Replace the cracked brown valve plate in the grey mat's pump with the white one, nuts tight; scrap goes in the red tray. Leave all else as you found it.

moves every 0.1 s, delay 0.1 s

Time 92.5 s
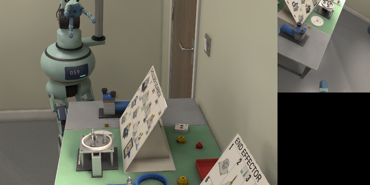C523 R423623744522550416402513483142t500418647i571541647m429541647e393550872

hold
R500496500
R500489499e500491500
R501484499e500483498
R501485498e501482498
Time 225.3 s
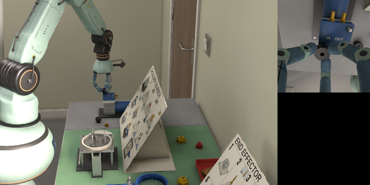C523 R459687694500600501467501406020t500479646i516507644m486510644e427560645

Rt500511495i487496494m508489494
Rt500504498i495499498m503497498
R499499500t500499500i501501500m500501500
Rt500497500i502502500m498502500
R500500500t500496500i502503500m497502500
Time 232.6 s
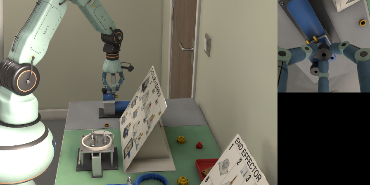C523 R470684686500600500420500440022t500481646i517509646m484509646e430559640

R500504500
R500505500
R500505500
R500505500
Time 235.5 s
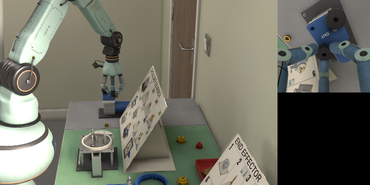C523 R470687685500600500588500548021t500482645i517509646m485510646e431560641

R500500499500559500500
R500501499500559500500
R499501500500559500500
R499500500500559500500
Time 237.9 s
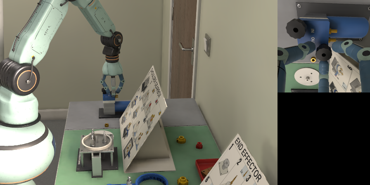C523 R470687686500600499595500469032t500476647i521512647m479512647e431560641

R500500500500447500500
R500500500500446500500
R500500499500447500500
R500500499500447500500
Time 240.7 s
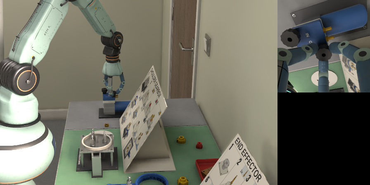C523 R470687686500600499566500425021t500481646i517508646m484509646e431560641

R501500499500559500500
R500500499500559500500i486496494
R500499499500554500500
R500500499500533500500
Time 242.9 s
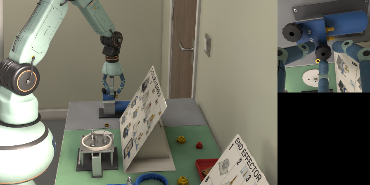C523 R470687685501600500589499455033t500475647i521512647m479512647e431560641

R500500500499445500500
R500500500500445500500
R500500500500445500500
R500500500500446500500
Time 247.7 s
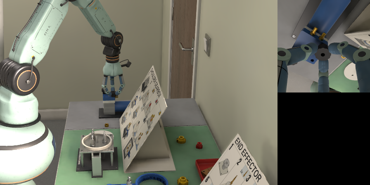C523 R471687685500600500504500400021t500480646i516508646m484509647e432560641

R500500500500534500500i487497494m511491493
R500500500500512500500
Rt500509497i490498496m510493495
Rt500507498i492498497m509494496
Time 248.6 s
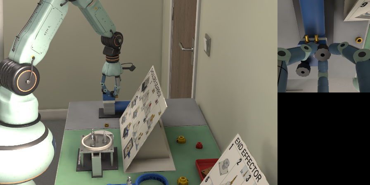C523 R470687685499600500453500412024t500479647i516509646m482509647e432560641

R500500500500477500500
R500500500500456500500t500499500i503502500m498502500
R500500500500448500500i503502500
R500500500500446499500
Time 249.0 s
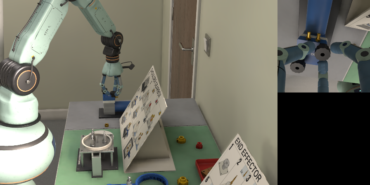C523 R470687685499600500485500401031t500475647i519511646m479511647e432560641

R500500500500445499500
R500500500500445500500m500501499
R500500500500445500500
R500500500500446500500
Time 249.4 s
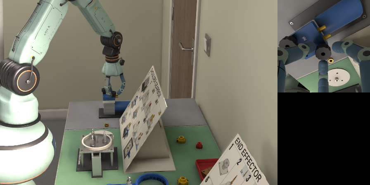C523 R470687685500600500563500423033t500476647i521512646m478512647e431560641

R500500500499445500500
R500500499499445500500
R500500500500445500500
R500500500500446500500
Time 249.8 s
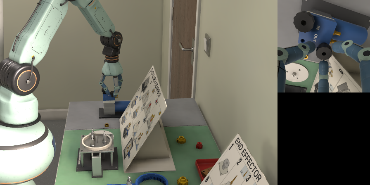C523 R470687685500600499600499496033t500476647i521512646m478512646e431560641

R500500500500445500500
R500500500500445500500
R500500500500445500500
R500500500499446500500
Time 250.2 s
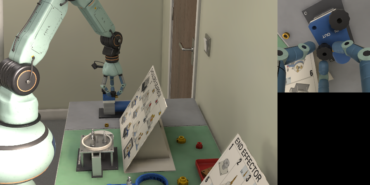C523 R470687685501600500570499571033t500476647i521512646m478512646e431560641

R500500500499445499500
R500500500500445500500
R500500500500445500500
R500500500500445500500
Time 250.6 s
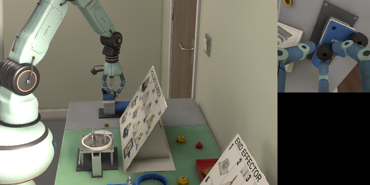C523 R470687685500600500494500600033t500476647i521512646m478512646e431560640

R500500500500446500500
R500500500500445500500
R500500500500445499500
R500500500500445499500
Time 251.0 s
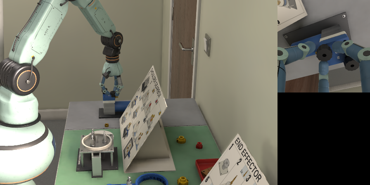C523 R470687685500600501422499563033t500476647i521512646m478512646e431560640

R499500500499445500500
R500500500499446500500t500505500i495497500m504498500
R500500500500445500500i492495500m509495500
R500500500500449500500t500505500i496497500
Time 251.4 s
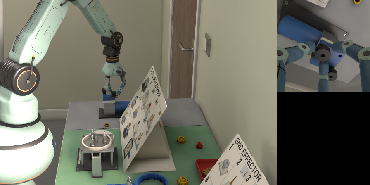C523 R470687685499600500401499484031t500477647i520512646m479512646e431560641

R500500500500468500500t500501500i496497500m501499500
Rt500504498i496498498m505499497
Rt500511495i488493493m513494493
R500500500500505500500t500513494i486492492m516493492
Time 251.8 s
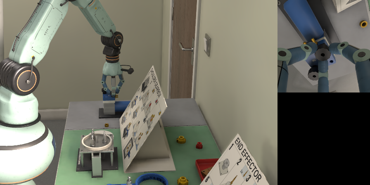C523 R470687685499600500420499439023t500479647i515509647m482509647e431560641

R500500500500525500500
R500500500500545500500
R500500499501553500500i486492492m515491492
R500500499500555500500t500513494i484491491m517490491
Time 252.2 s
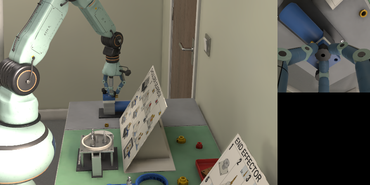C523 R470687685499600500404499471021t500481646i515508646m483510646e432560641

R500500500500555500500t500515493i482490489m519488489
R500500500500555500500i481489489m520488488
R501500499500555500500
R501500499500555500500i481489488m519487488
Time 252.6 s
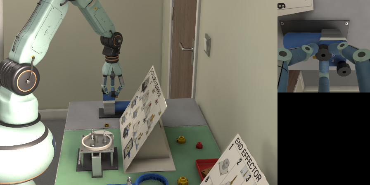C523 R470687685500600501415500552020t500482646i515508646m484510646e431560641

R501500499500555500500
R501500499500555500500
R501500499500555500500
R501500499500555500500
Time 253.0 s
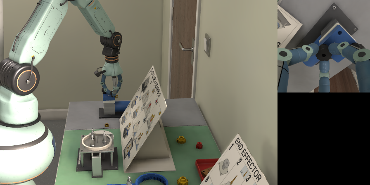C523 R470687685501600500481500598020t500482646i515509646m484511646e431560641

R501500498500555500500
R501500498501555500500i479490488
R501500498501555500500
R501500498500555501500
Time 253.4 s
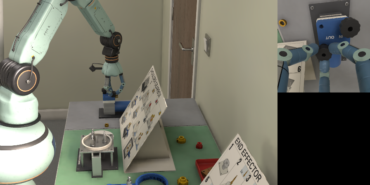C523 R470687686501600500560499580020t500482646i516508646m485510646e431560641

R500500498500554501500m517486489
R500500498500553500500
R500500498500544500500
R500500498500535500500
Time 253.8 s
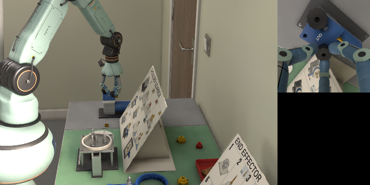C523 R470687686501600500600499510020t500482646i516508646m485510646e431560641

R500500498500531500500i478491487
R500500498500530500500
R500500498500530500500
R500500498500530501500
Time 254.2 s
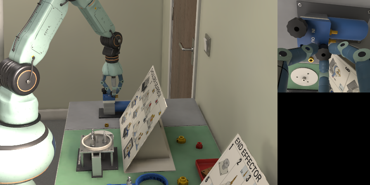C523 R470687686501600500592499460020t500482646i515508646m485510646e431560641

R500500498500530501500
R500500498499530500500
R499500498499530500500
R499500498500529500500
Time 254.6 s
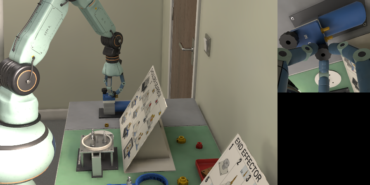C523 R471687685500600500564500423020t500481646i515508646m485509646e431560641

R500499498500530500500
R500499499500530500500i478493488m516487490
R500500499500530500500
R500500499500530500500
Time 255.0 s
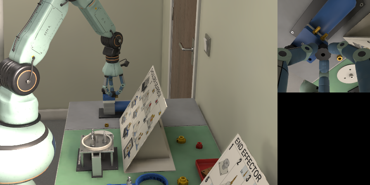C523 R471687685500600500524500403020t500481646i516507646m485510646e431560641

R500500499500530500500
R500499499500530500500i477494488m515485490
R500499499500530500500
R500500499500529500500
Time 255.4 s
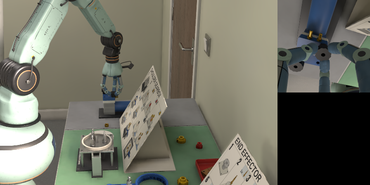C523 R470687685500600500479500402020t500481646i516507646m485510646e431560641

R500500499500518500500
Rt501516492i476496488m514482489
Rt501516492i477498489m514481489
hold
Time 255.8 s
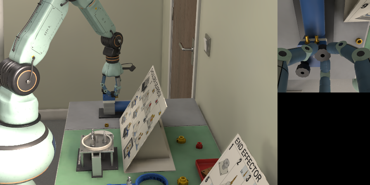C523 R471687685500600500454500411020t500481646i515505645m485512646e432560641

Rt501512494i485495492m513489492
R499499500500501500500t500504499i494500498m504495498
Rt500499500i501501500m499500500
R499500500500501500500t500497500i502502500m497501500
R499500500500498500500t500496500i503503500m496502500
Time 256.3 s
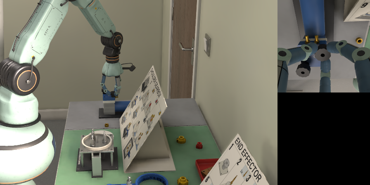C523 R471687685500600500453500412022t500480647i517505646m485513646e431560641

R500500500499478500500
R500500500499457500500t500505500i499504501m502495501
R500500500500449500500i499504501m502495501
R500500500500451500500t500506500m503495500
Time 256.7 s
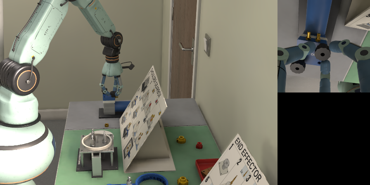C523 R470687685500600499484499401028t500477647i519508646m482513647e431560641

R500500499500469500500t500502499i498500500m502498499
Rt500508496i491495496m509495495
Rt500514493i484490491m517492491
R500500499500503500500t500518491i480488488m520490488
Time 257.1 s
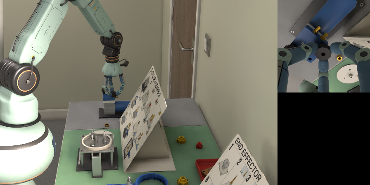C523 R470687685500600500531500405023t500480647i517510647m484509647e431560641

R500499499500513500500i482489489
R500499500500523500500
R501499500500526500500
R501499499500526500500i479492489m516487490
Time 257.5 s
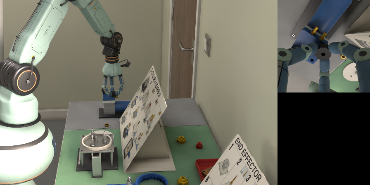C523 R470688685500600500513500401021t500481647i517507646m487510646e431560641

R501499499500526500500
R501499499500526500500i478495489m513484490
R500499499500526500500i479496490m513482490
R500499499500525500500i480498490m512480489
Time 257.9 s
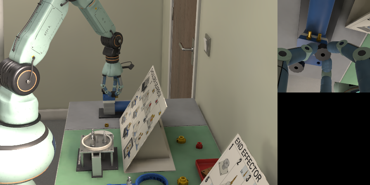C523 R470687685500600500476500403020t500481647i517505645m489514646e432560641

R500499499500516500500m511478490
Ri479500491m511477489
R499499500500502500500
Ri480502492m511475488
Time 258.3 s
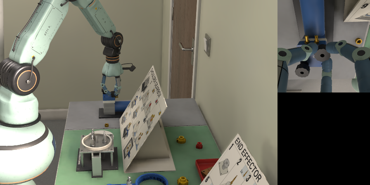C523 R471687685500600500455500411020t500480647i515504645m488514646e432560641

Rt500513494i487498494m511483491
Rt500505498i495500498m504494498
R499499500500502500500t500499500i501500500m500501500
Rt500497500i502502500m497502500
R500500500500498500500t500496500i503503500m496502500
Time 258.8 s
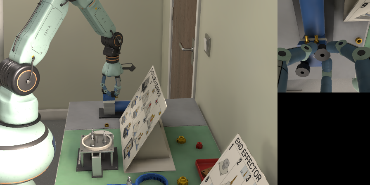C523 R471687685500600500453500412022t500479647i517504645m488515646e432560641

R500500500500482500500
R500500500500465500500t500499500
R500500500500456500500i501503501m496499500
R500500500500454500500t500506499i496503501m501492500
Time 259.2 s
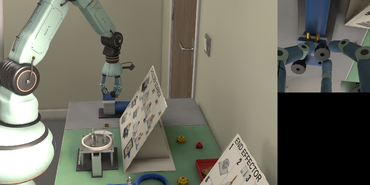C523 R470687685500600500478500402029t500475647i520506645m484516646e431560641

R500500500500455500500
R500500500500458500500t500503500m502495500
R500500500500474500500t500499500m504497500
Rt500506498i494496497m507497497
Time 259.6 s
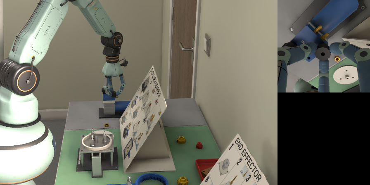C523 R470687685500600500544500410024t500479647i517510646m484509647e431560641

R500500500500500500500t500513494i487491492m514493492
R500500500500504500500t500516493i484489491m517492490
R500500500500513500500
R500499500500522500500i484488491
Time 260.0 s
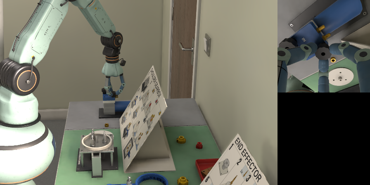C523 R470687685500600500549500413021t500480646i516510646m485508646e432560641

R501499500500526500500t500515493i483488490m517490490
R501499500500526500500i481490489
R501499500500526500500t500516493i480492489m515487490
R501499500500526500500t500516492i479494489m514486490
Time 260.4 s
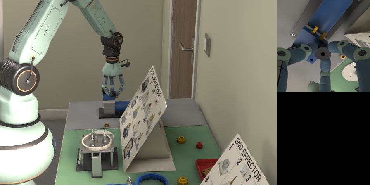C523 R470687685499600500515500401021t500480646i518506646m488511645e432560641

R501499500500526500500i478495489m512484490
R500499499500527500500
R499499499500527500500i479499490m512480489
R499499500500524500500i479501491m510478489
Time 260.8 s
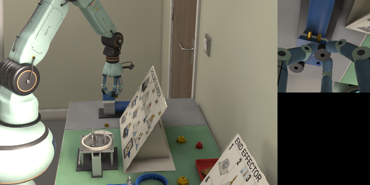C523 R471687685499600500476500403020t500480646i517502645m490514645e432560641

R500499500500515500500m508476490
R499499500
Ri482503492m507474489
Rm507473488
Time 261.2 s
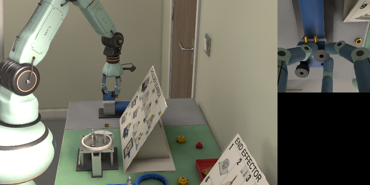C523 R471687685499600500454500411018t500480646i514503644m491515645e432560641

R499500500
Rt501517492i482503493
R499500501
Rt501516492i484503493
Rt501514494i486502495m511480490
R498499502t500506498i494500498m505493497
R497499502500501500500t500499500i501500500m499500500
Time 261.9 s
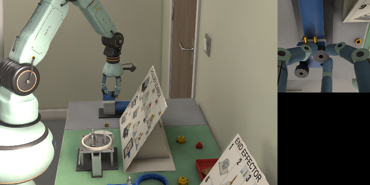C523 R471688685499600500454500411018t500480646i512505644m490515645e432560641

Rt500497500i502501500m497501500
Rt500496499i502502499m495500500
R498500501500483500500m496500500
R499500501500460500500t500503501i501505502m497492502
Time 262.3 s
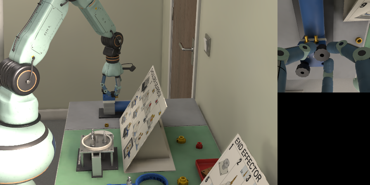C523 R471687685500600500453500412025t500477646i517505645m488517645e432560641

R500500500499448500500t500510501i501505502
R500500500499448500500t500509501i502504502m500493501
R500500500500465500500t500502499i498500500m502497499
Rt500507495i490495496m511494494
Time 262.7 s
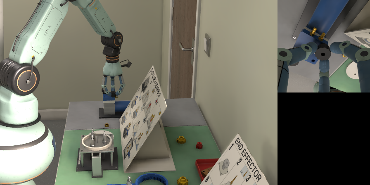C523 R470687685500600499520499402024t500480648i518510647m483510648e431560641

Rt500512492i483490491m519491489
R500500499500502500500i485492492m517493491
R500500500500510500500i486492492
R500499500500521500500t500514494i484491491m518492490
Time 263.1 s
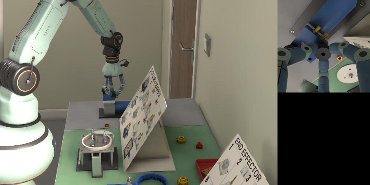C523 R470687685500600499530499405021t500480646i516509646m485509646e432560641

R501499499500526500500i483492491
R501499499500526500500t500515493i480493490m518489489
R501499500500526500500m516488489
R501499499500526500500t500516492i478496489m515486489
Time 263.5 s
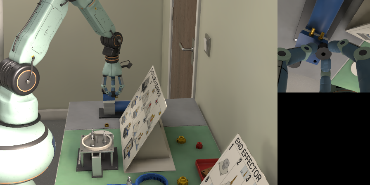C523 R470687685500600499496499400021t500480646i519505646m488512646e432560641

R500499499500525500500t500514494i481498492m512485491
R500499500500525500500t500516492i480498490m513482489
R500499499500517500500m512480489
Ri479500490m512479489
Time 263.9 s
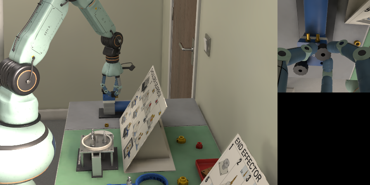C523 R470687685499600500459499409021t500480646i517504645m490515645e432560641

Ri480501491m511478489
hold
Rt500514494i483501494m510480491
R499499500500501500500t500506498i493500498m505493497
Rt500499500i501500500m500501500
R499500500500502500500t500497500i502501500m498502500
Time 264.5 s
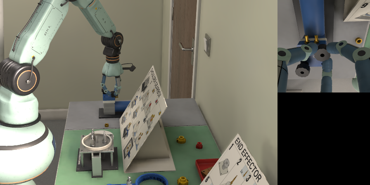C523 R471687685499600500454499411021t500480646i516505645m489514646e432560641

R499500500500500500500t500497500i503502500m497501500
R500500500500482500500
R500500500500460500500
R500500501500449499500i501502500m496500500
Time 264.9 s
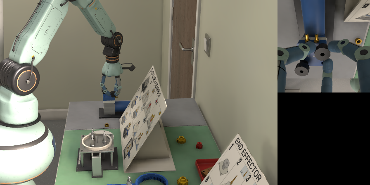C523 R470687685499600500463500407027t500476647i519506645m487516646e432560641

R500500501500446499500i501504501m495498501
R500500500500445500500
R500500499499445500500i501503501m496498500
R500500500499446500500t500499500i501503501m497498500
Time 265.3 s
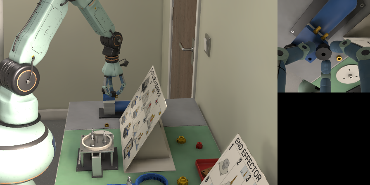C523 R470687685500600500542500409030t500476647i520509646m482515647e431560641

R500500500500445500500t500504500i497500501m502495500
R500500500500446500500t500505500i496499500m503496500
R500500500500447500500t500505500i495498500m504497500
R500500500500465500500t500505500i499500500m505497500
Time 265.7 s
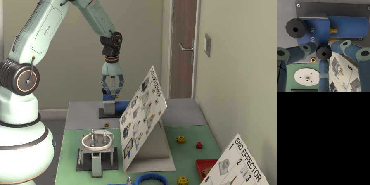C523 R470687685501600499595499470027t500479647i519511647m482511647e431560641

Rt500500499
Rt500505498i494495497m506497497
R500500500500502500500t500510495i486491493m512494493
R500500500500510500500t500513494i484489491m514493491
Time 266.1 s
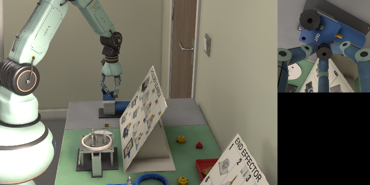C523 R470687685501600500600499500023t500480647i518511647m484509647e431560641

R500500500500521500500i485490492m513493493
R500500500500527500500t500512495
R500499500500529500500i484493492
R500499500500530500500i482494491m511490493
